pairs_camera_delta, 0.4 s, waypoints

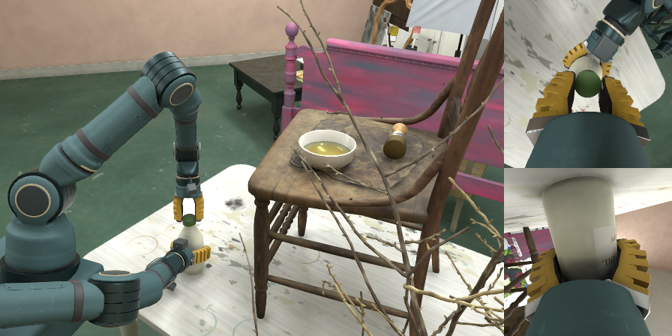R -181 245 1418, 31 -18 93, -94 -16 29, 67. L -183 141 1353, 0 98 21, -100 2 -9, 34. Camera 1557, -1 -87 -50

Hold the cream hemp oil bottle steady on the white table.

R: position x=+0 y=+0 z=+0 grip=-10 | L: position x=+1 y=+2 z=+1 rotation rx=+0.4 ry=+36.3 rz=+21.0 grip=-28
